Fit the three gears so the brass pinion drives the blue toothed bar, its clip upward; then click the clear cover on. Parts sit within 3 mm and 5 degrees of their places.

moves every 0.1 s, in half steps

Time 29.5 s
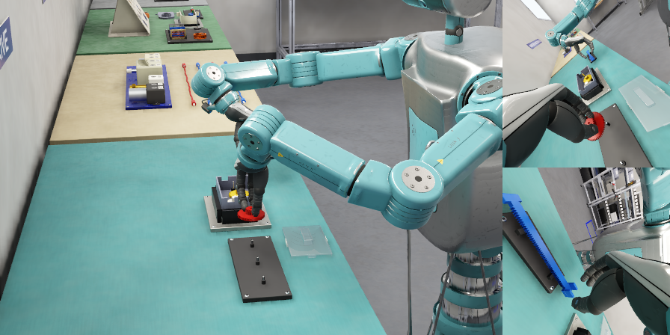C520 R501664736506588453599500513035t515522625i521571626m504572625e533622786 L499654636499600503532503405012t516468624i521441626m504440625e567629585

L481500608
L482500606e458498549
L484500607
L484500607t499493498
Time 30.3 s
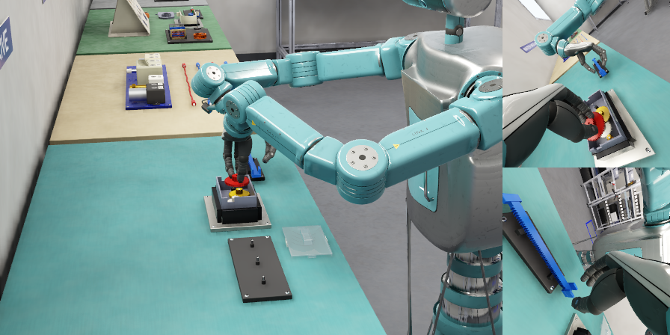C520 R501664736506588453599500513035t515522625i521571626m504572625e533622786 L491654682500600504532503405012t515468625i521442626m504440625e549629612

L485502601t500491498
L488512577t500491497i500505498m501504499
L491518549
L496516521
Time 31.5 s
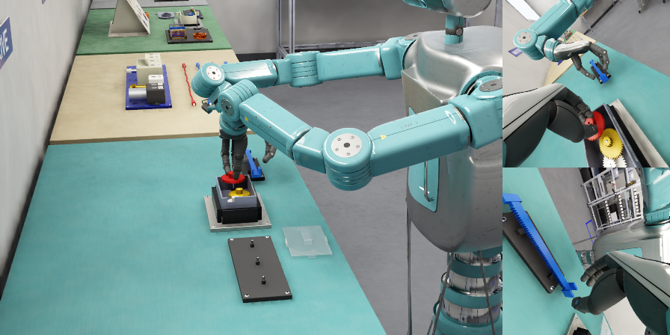C520 R501664736506588453599500513035t515522625i521571626m504572625e533622786 L489659697498600500526501404011t515468624i521441625m504440625e545628627

L500520500
L500524500
L500524500
L500516500
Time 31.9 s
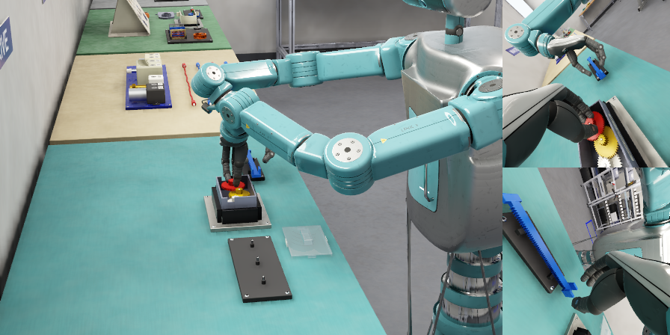C520 R501664736506588453599500513035t515522625i521571626m504572625e533622786 L489664697497600500526500404011t515468624i521442625m504440625e546630627

hold
hold
Lt500495498
Lt500498500i500501500m500501500
Lt500501500i500499500m500499500
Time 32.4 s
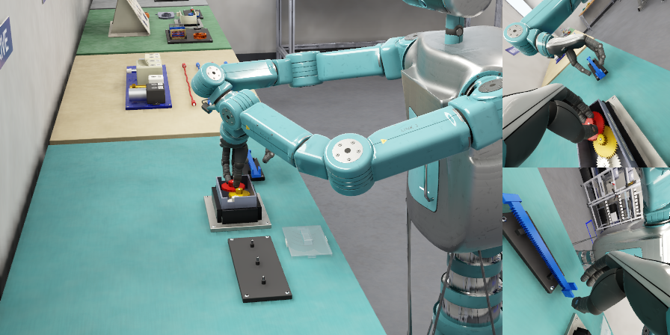C520 R501664736506588453599500513035t515522625i521571626m504572625e533622786 L489664697497600500526500404012t515468624i521441625m504440625e546631627

Lt500501500i500498500m500498500
Lt500502500i500498500m500498500
Lt500502500i500497500m500497500
Lt500505500i500494500m500494500
Lt500503500m500493500
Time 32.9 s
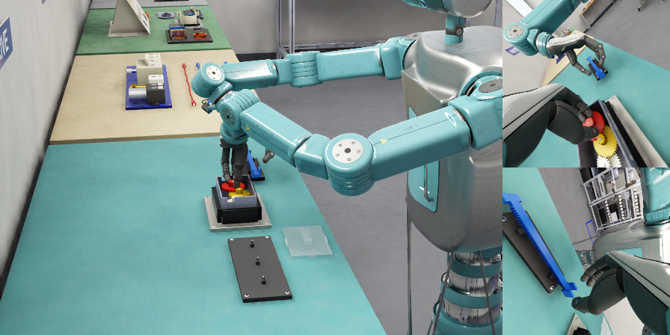C520 R501664736506588453599500513035t515522625i521571626m504572625e533622786 L489664696497600500527501404021t515472625i521436625m504436625e546631627

Lm500493500
Lm501495500
hold
Lm501496501
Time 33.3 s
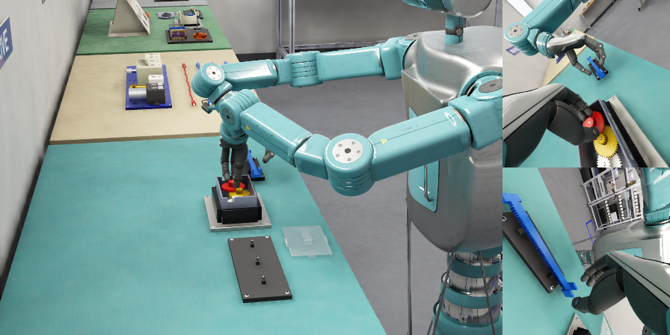C520 R501664736506588453599500513035t515522625i521571626m504572625e533622786 L489664696497600500527501404024t515473624i521434625m504434624e546631627

hold
Lm500497502
hold
R500502500 L501498503e497492498
R500512500 L502478501
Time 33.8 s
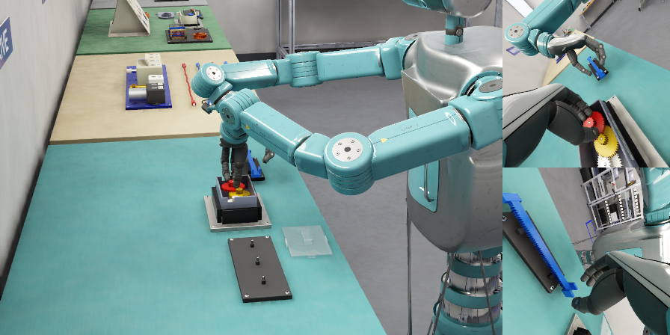C520 R501665736506588453599500513035t515522625i521571626m504572625e533622786 L489663696497600500527501404024t515473625i521434625m504432626e546630626

R502522501 L504458498500498500500t500502500i500498500m500495501
R502524501 L513458482500486500500m500499500
R500522500t500504500i500496500m500497500 L525474466498472499500m500501499
R500522500t500506500i500494500m500495500 L533492457499464497500
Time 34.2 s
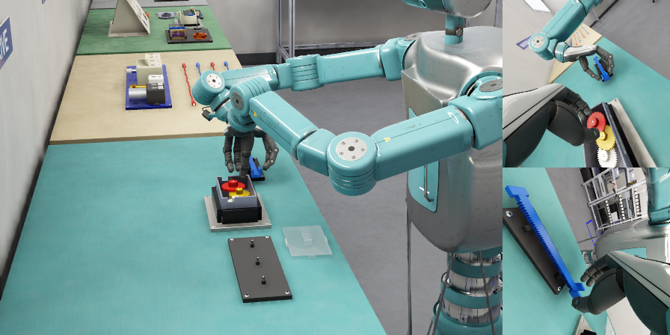C520 R501669736506588453599500513033t515523625i521571626m504571625e534624786 L492656693497600499537500407028t515475625i521432625m504430626e546628620

R500520500t500506500i500494500m500495500 L535504454501464498500
R500512500t500505500i500494500m500495500 L534508455501464498500
Rt500505500i500494500m500495500 L536506456501462498500
Rt500505500i500494500m500495500 L536506456501462498500
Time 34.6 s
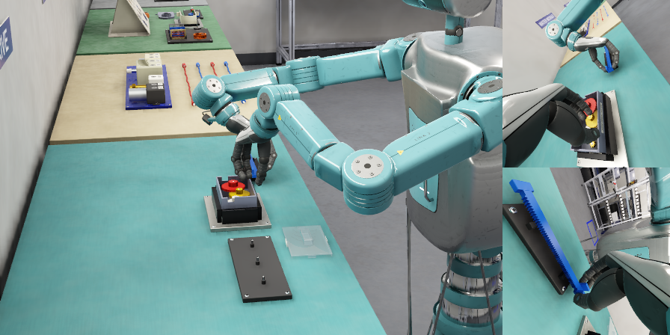C520 R501672736506588453599500513021t515529625i521564626m504565625e534625786 L499657683498600499561501420028t515475625i521432625m504431625e552632608

Rt500500499i500499500m500495500 L534508455501464498500
Rt500503499i500496499m500499500 L534508455500464500500
Rt501511497i500492497m500498498 L534506455498462499500
Rt501519495i499488496m500497498 L533506457499462497500
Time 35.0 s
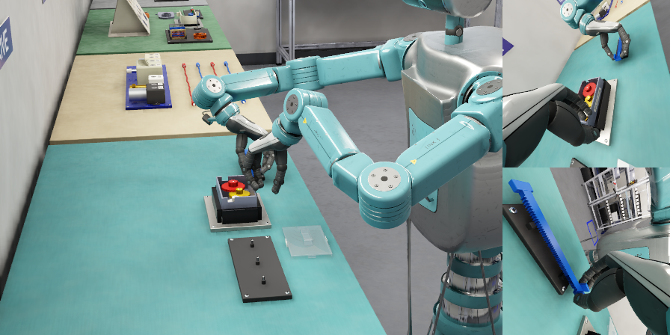C520 R501672736506588453599500513018t515529625i521562626m504563625e534625786 L508659673499600499582501443028t515475625i521432625m504431625e558635599

Rt502523493i499486495m500494497 L533506457501462498500e525502466
L534508455501464498500
Rt503521493i499486495 L534508455501464498500
L534506455500462500500
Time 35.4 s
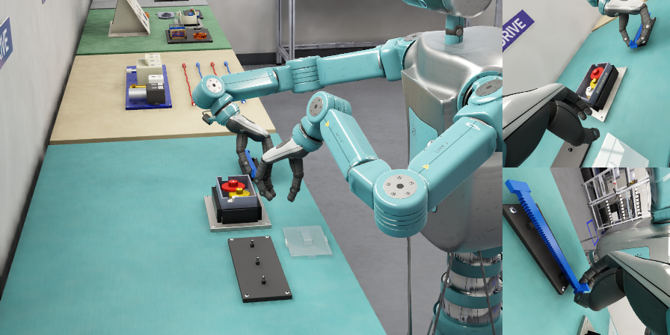C520 R501672736506588453599500513017t515530625i521562626m504563625e534625786 L515660663499600500595501467028t515475625i521432625m504431625e564636592

L534506455500462500500
L534506455499464497500
L534508455499464497500
L533512457500464500500
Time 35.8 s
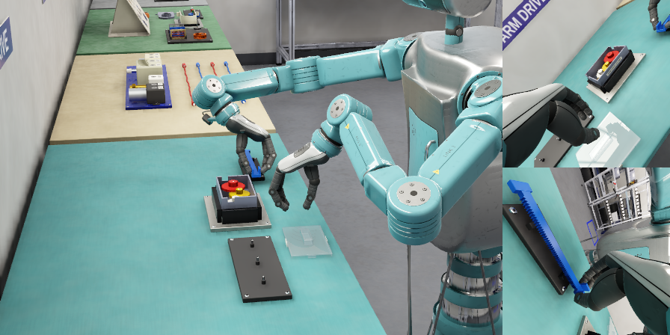C520 R501672736506588453599500513017t515531624i521562626m504563625e534625786 L523662654500600500600500494028t515475625i521432625m504431625e569638587

L532518459500466500500
L522530471498476499500
L511540486498486499500
L506530494
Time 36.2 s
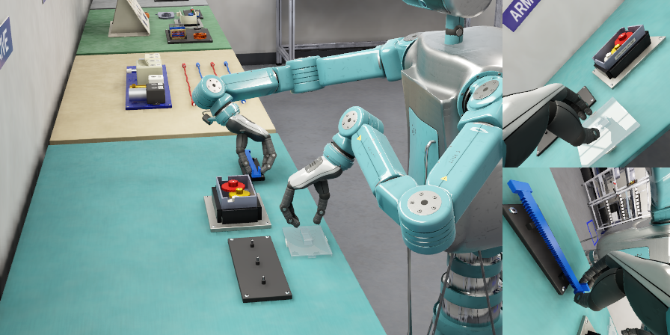C520 R501672736506588453599500513017t515531624i521562626m504563625e534625786 L527668648500600500599500510028t515475625i521432625m504431625e574641585

hold
hold
hold
R500482500
R500458500
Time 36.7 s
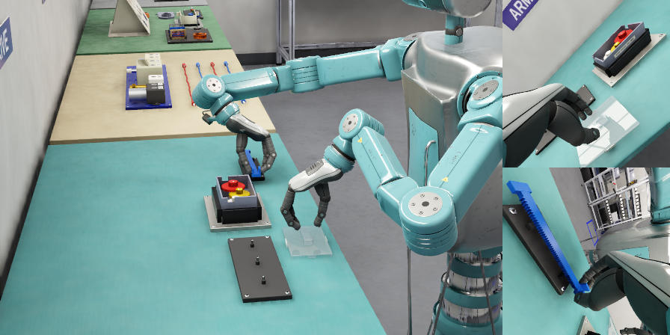C520 R501671736506588453599500513017t515531624i521562626m504563625e534625786 L527669648500600500599500510028t515475625i521432625m504431625e575642584

R498430499e495460509
R499416497500508500500e494448513
R495428492501530498500e506460525
R494454487501550498500e516482535
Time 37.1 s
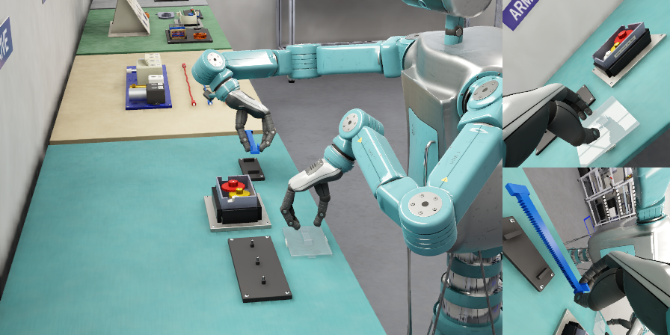C520 R501657735503588453600500508017t515531624i521562626m504563625e534616789 L527669648500600500600500510028t515475625i521432625m504431625e575642584

R493478481500560500500e522498544
R491492480500562500500
R491500480498564499500
R491500480498564499500
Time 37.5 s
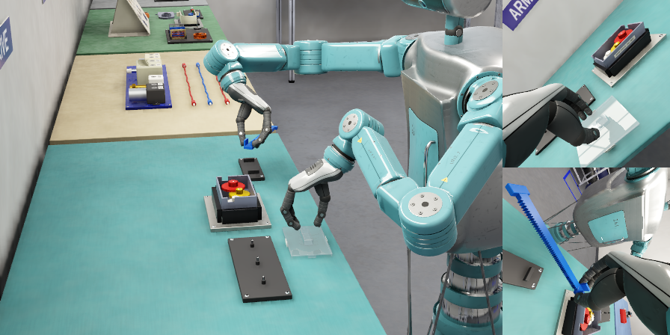C520 R498652731481589458591500459017t515531624i521562626m504563625e539617798 L527669648500600500600500510028t515475625i521432625m504431625e575642584

R491500480500564500500
R491500480500564500500
R491502480498564499500
R490500478498564499500
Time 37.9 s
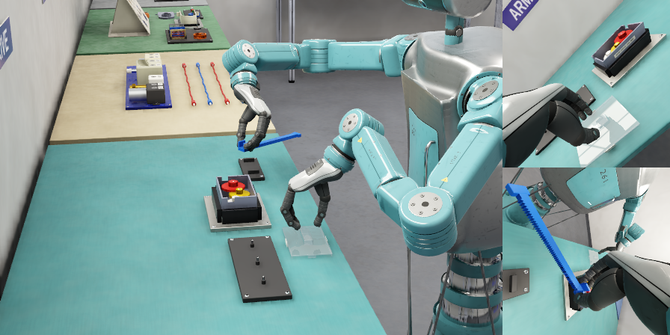C520 R495653727464589471563500422017t515531624i521562626m504563625e545617806 L527669648500600500600500510028t515475625i521432625m504431625e575642584

R490500478498562499500
R489500477500562500500
R487500478500564500500
R487500478498564499500
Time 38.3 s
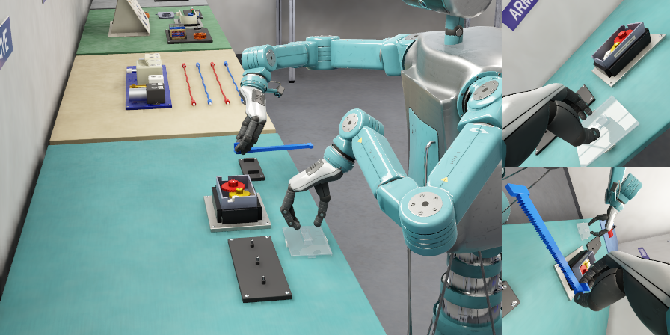C520 R493653724455589488527500404017t515531624i521562626m504563625e547615808 L527669648500600500600500510028t515475625i521432625m504431625e575642584

R489500477498564499500
R489500477498564499500e479490478
R486498477500564500500
R486498477499564502500
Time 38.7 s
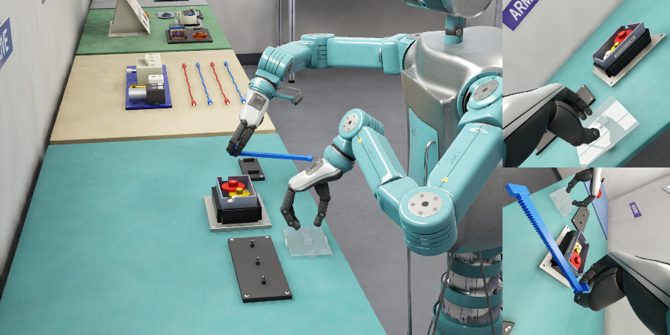C520 R490653719456589511475500403017t515531624i521562626m504563625e543614804 L527669648500600499600500510028t515475625i521432625m504431625e575642584

R483498478497566501500
R483498478497566501500
R483500478500564500500
R485500479500564500500
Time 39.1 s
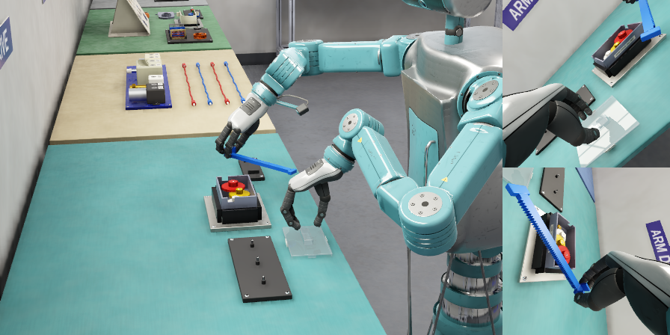C520 R487653715465589530433499426017t515531624i521562626m504563625e534616790 L527669648500600499600500510028t515475625i521432625m504431625e575642584

R483500478499564502500e465494415
R483500478499564502500e469484413
R485500479500562500500e476488413
R485502482500560500500e483498417
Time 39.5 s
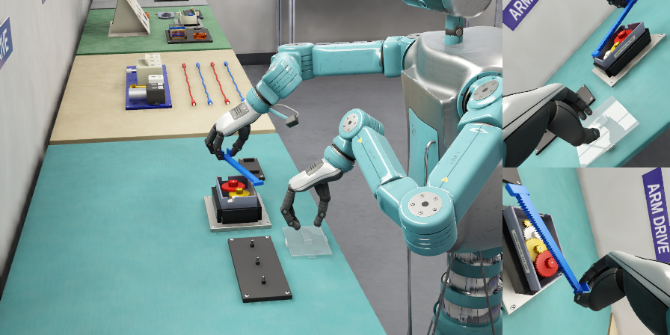C520 R484653711482589542407498464017t515531624i521562626m504563625e528614772 L527669648500600499600500510028t515475625i521432625m504431625e575642584

R488516485500546500500
R492528490500528500500
R497520498500512500500
R500506500
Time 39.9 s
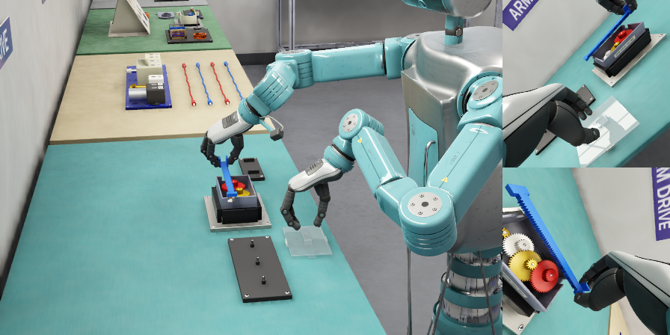C520 R482656709493589545401499488017t515531624i521562626m504563625e526616762 L527669648500600499600500510028t515475625i521432625m504431625e575642584

R500500500499500502500
hold
hold
R500508500
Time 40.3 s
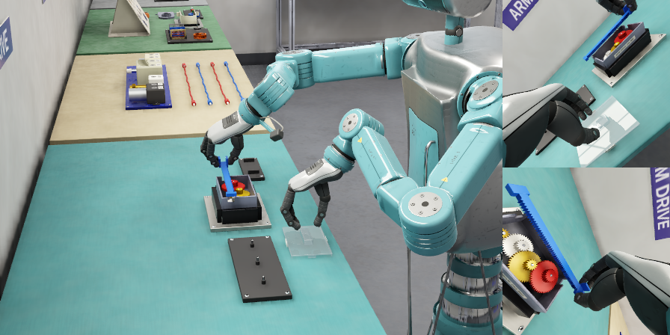C520 R482657709493589545401498488017t515531624i521562626m504563625e526616762 L527669648500600500600500510028t515475625i521432625m504431625e575642584

R502518501498498499500
R502520501
R500518500
R500518500
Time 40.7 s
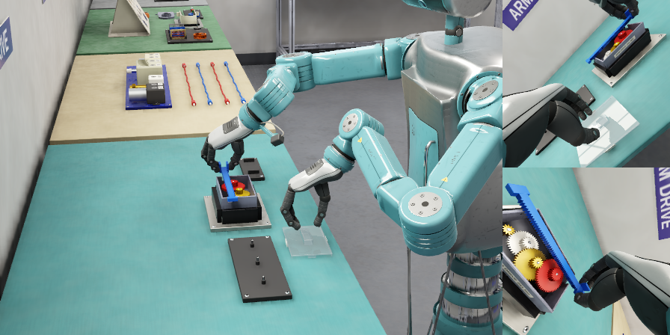C520 R482660709493590544401498487017t515531624i521562626m504563625e527618763 L527669648500600500600500510028t515475625i521432625m504431625e575642584

R500518500
R500512500
hold
hold
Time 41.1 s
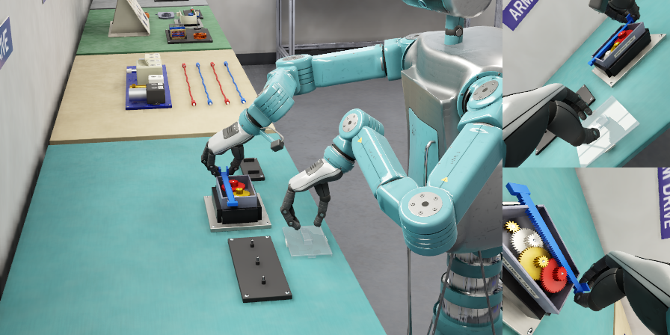C520 R482663709493590544401498487017t515531624i521562626m504563625e527620763 L527669648500600500600500510028t515475625i521432625m504431625e575642584

hold
Rt501511497i500493498m500497499
Rt499500500i500499500m500499500
Rt500499500i500501500m500501500
Rt500499500i500502500m500502500
Rt500499500i500502500m500503500
Rt500498500i500503500m500503500
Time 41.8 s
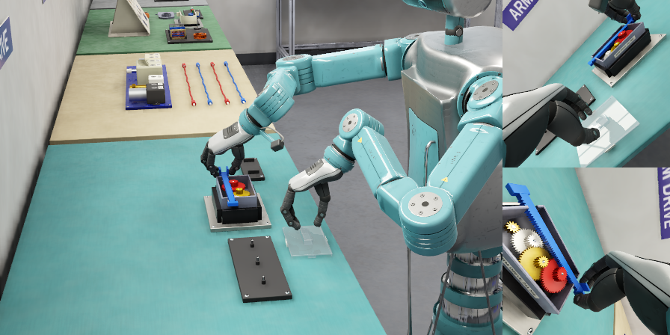C520 R482663709493590544401498487021t515528625i521564626m504564625e527620763 L527669648500600500600500510028t515475625i521432625m504431625e575642584

Rt500495500i500506500m500505500
Rt501496499i500505499m500503500
hold
hold
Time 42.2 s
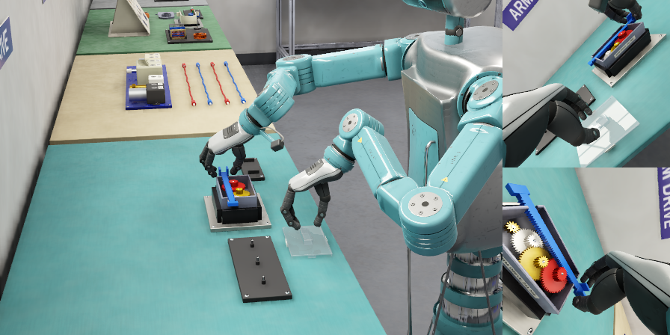C520 R482663709493590544401498487030t515524624i521569625m504569625e527620763 L527669648500600500600500510028t515475625i521432625m504431625e575642584

hold
hold
hold
R500478500 L498510499
R501454503 L498518499
